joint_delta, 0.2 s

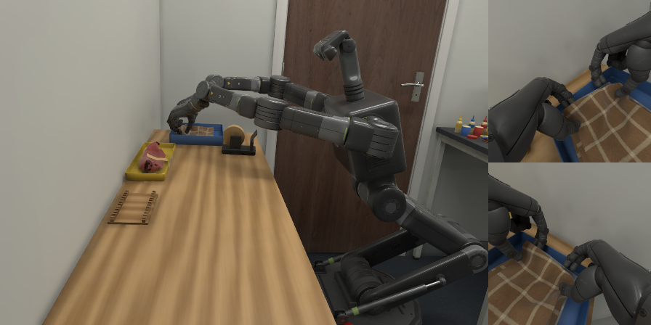R joints 123 55 -102 75 -75 46 -166, 708 -320 850, 9 30 -95, 98 12 13, 29, tips 15 25 124, 24 69 125, 6 69 125, -10 41 66, -21 39 60. L joints 116 -18 -92 34 79 -50 49, 712 -223 850, 5 -31 -95, -96 25 -13, 29, tips 15 -25 124, 24 -69 125, 6 -69 125, -10 -41 66, -21 -39 60. Torso joints 98. Base. Camera 570 1306 1231, -7 -95 -32, -100 6 6

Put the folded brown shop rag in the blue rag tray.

R509494507488505516496504t500498500i500502500m500502500l500500500 L509493513481509490480505t500502500i500498500m500498500r500500500l501500500 B500500500
